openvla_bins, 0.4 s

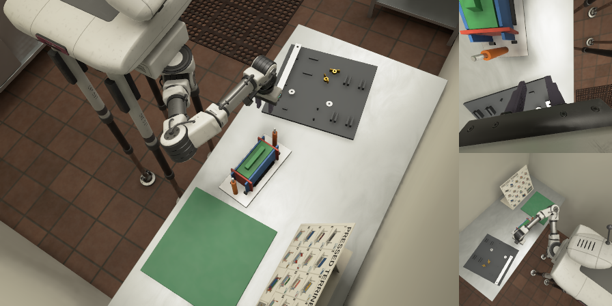R 129 -167 1506, 9 45 89, -87 -41 29, 37. Base. Camera 1416, -9 -44 -89

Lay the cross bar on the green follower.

158 72 167 127 125 119 86 128 128 128
